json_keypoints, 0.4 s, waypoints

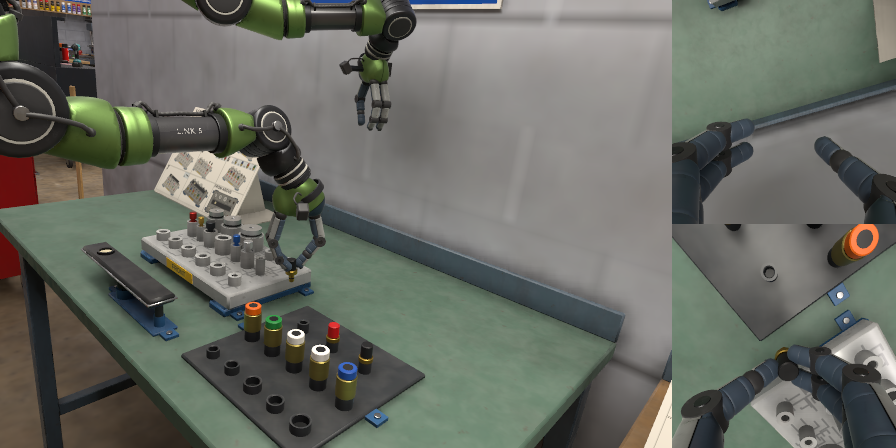R 537 0 94, -2 -1 -100, -100 -2 2, 7, tips 0 -12 145, 12 12 147, -12 12 146. L 744 302 312, 0 0 -100, -17 99 0, 53, tips 0 36 146, 12 -34 147, -12 -34 147. Base. Camera 400 -798 440, 24 92 -32, 97 -23 9
{"right": {"points": [540.2, 1.1, 214.1, 550.6, 0.5, 93.8, 523.8, 0.1, 94.5], "thumb": [0.0, -11.9, 144.8], "index": [11.5, 11.8, 146.8], "middle": [-11.5, 12.3, 146.3]}, "left": {"points": [743.8, 302.1, 432.0, 737.7, 337.5, 311.9, 750.0, 265.7, 312.2], "thumb": [0.0, 35.7, 145.5], "index": [11.5, -34.0, 146.6], "middle": [-11.5, -34.5, 146.6]}, "base": [0.0, 0.0, 0.000]}

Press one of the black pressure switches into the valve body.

{"right": {"points": [527.5, 100.3, 230.1, 533.7, 100.2, 109.8, 513.7, 99.8, 110.5], "thumb": [0.0, 1.1, 139.5], "index": [11.5, -0.5, 141.9], "middle": [-11.5, 1.3, 141.3]}, "left": {"points": [743.9, 302.3, 432.0, 737.8, 338.0, 311.9, 750.1, 265.5, 312.2], "thumb": [0.0, 36.6, 145.5], "middle": [-11.5, -35.4, 146.7]}}
